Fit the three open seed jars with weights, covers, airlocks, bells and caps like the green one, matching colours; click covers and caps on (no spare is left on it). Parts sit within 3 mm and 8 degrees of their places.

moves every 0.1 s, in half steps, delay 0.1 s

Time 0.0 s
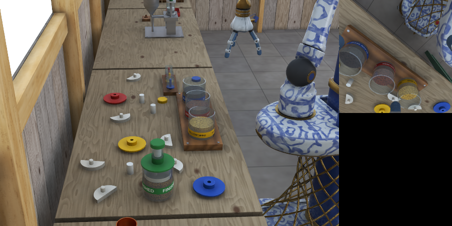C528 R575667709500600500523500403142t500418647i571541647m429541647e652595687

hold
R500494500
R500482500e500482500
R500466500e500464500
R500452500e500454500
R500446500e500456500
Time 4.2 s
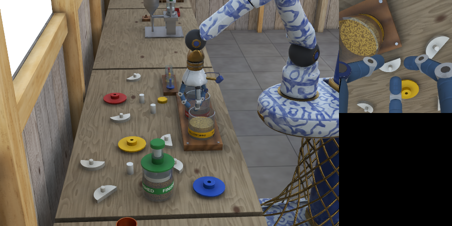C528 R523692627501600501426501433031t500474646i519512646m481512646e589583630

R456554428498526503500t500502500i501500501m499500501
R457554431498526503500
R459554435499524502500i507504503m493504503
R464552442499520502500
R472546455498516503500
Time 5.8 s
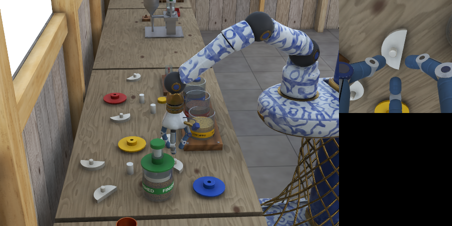C528 R506719600500600500407500463031t500476647i521512647m479512647e573612611

R500556507
R502550504
R502538501
R500518500
R499506502
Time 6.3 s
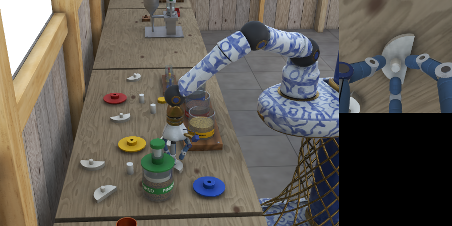C528 R506732601500600500407500464031t500476647i521512647m479512647e569619610

hold
hold
R500500500t500503500i497498500m503498500
R500502500t500505500i495497500m505497500
hold
Rt500505500i495497500m505497500
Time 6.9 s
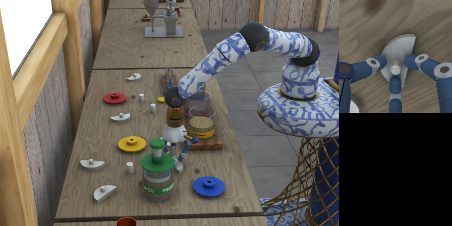C528 R506732601500600500407500464025t500479647i518510647m482510647e569619610

Rt500505500i495497500m505497500
Rt500505500i495497500m505497500
Rt500505500i495497500m505497500
Rt500501500i498499499m503499499
Rt500507496i490494494m510495494
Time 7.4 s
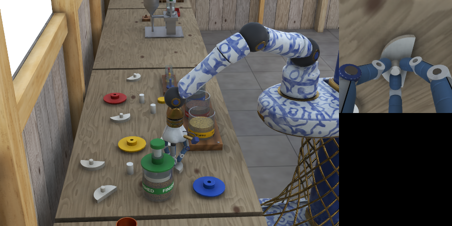C528 R506732601500600500407500464013t500485647i513507648m488507648e569619610

R500498500t500514492i482489487m518490488
R500492500t500516491i479488486m520488486
R500484500t500513493i483490489m516491489
R504470501500504500500t500513493i482489489m517490489
R511452502500510500500t500514493i482489488
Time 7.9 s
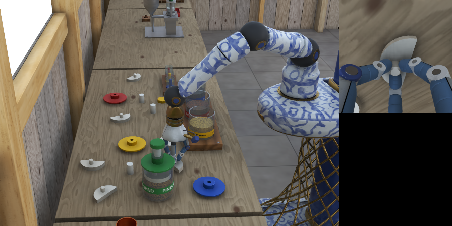C528 R506730601500600500407500464010t500486646i511507646m489506646e570617610

R529430507497526501500t500515492i480488487m519489487
R549418513496546499500t500517490i478486484m522488485
R568414524495568497500t500519489i476485482m524487483
R577418532493584496500t500520488i475485481m525486481e577422510
R574428540492592494500e574432515
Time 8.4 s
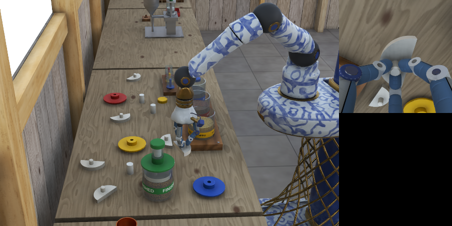C528 R516713604500600497400500497009t500487646i511507646m490506646e581601612

R566438546493594493500i474484480
R553448554492594490500
R543452562493596488500
R531460569493594486500
R520468575493594486500e513480520
